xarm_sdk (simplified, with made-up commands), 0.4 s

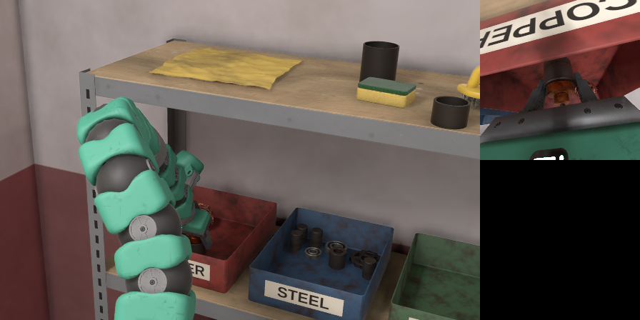R 503 403 1090, 53 18 -83, -33 94 0, 53. Camera -407 -547 1835, 69 62 -38, 68 -73 3
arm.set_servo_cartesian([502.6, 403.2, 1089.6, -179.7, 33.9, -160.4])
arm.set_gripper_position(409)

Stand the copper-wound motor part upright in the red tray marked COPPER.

arm.set_servo_cartesian([504.0, 403.3, 1088.0, -179.8, 33.9, -160.6])
arm.set_gripper_position(333)
